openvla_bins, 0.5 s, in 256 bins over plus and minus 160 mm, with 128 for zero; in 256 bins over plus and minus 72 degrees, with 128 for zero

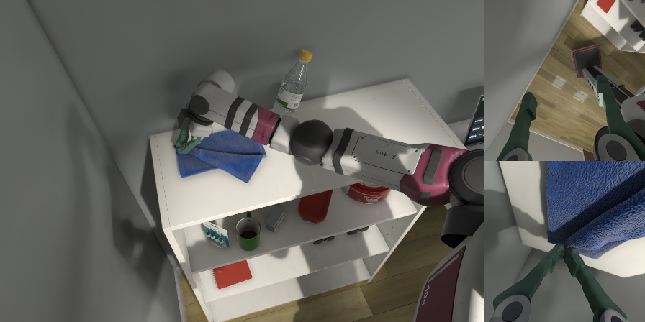R -153 -39 926, -46 59 67, 30 81 -50, 3. L -5 354 344, 4 60 80, 43 -74 53, 100. Camera 1802, -4 -60 -80

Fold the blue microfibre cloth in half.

128 128 131 129 128 128 14 128 128 128 128 128 128 255
